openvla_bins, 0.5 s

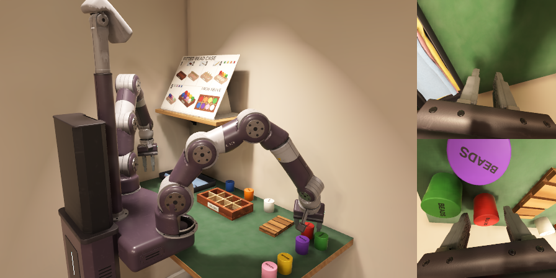R 354 310 1098, 18 71 68, -94 -9 34, 62. L -294 146 1532, 4 97 24, -99 8 -14, 27. Base. Camera 613, 0 -97 -24

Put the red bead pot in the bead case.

128 128 128 128 128 128 146 128 128 128 128 128 128 74 128 128 128
